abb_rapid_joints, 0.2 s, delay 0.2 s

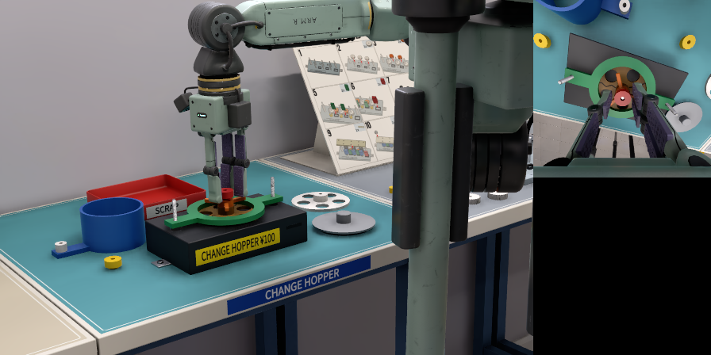R joints 27 109 -79 119 -68 90 61, 549 237 97, 0 0 -100, 55 -84 0, 32. Torso joints 606. Base. Camera -683 594 479, 91 -31 -28, -34 -94 -3
MoveAbsJ [27.2,109.4,-78.7,119.3,-67.7,90.2,60.8], vmax, fine, tool0;
g_MoveTo 32.4;
Set_torso [605.7];
Set_base [0.0,0.0,0.0];

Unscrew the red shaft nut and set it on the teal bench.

MoveAbsJ [27.5,109.6,-78.6,119.3,-67.3,89.9,113.8], vmax, fine, tool0;
g_MoveTo 0.5;
